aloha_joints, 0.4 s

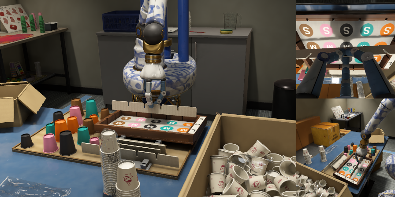R joints -42 23 -34 132 25 21 -58, 433 60 104, 18 -3 -98, 67 73 10, 1, tips 0 -7 147, 7 3 146, -9 6 147. Torso joints 501. Base. Camera 1575 227 546, -93 -15 -34, -14 99 -4
[-0.736, 0.398, -0.594, 2.300, 0.431, 0.363, -1.017, 0.01, 0.000, -0.007, 0.147, 0.007, 0.003, 0.146, -0.009, 0.006, 0.147, 0.501, 0.000, 0.000, 0.000]

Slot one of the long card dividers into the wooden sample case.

[-0.714, 0.403, -0.570, 2.315, 0.461, 0.332, -1.023, 0.00, 0.000, 0.000, 0.143, 0.000, 0.000, 0.142, -0.001, -0.001, 0.142, 0.501, 0.000, 0.000, 0.000]
